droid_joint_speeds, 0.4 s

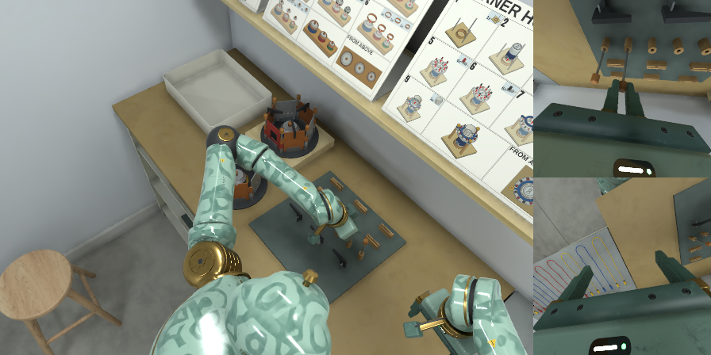R joints 133 28 -94 105 -96 116 -142, 402 -89 323, 0 0 -100, 0 100 0, 110. L joints 122 65 -122 131 77 -72 91, 489 270 133, 55 -4 -83, 8 100 1, 13. Torso joints 302. Base. Camera 21 -150 1169, 25 53 -81, 90 -45 -1

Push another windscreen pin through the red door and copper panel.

[0.00, -0.01, 0.00, 0.00, 0.00, 0.00, 0.00, 0.00, 0.31, 0.29, 0.11, 0.11, 0.48, -0.22, -0.32, 1.00, 0.000, 0.000, 0.000, 0.000]
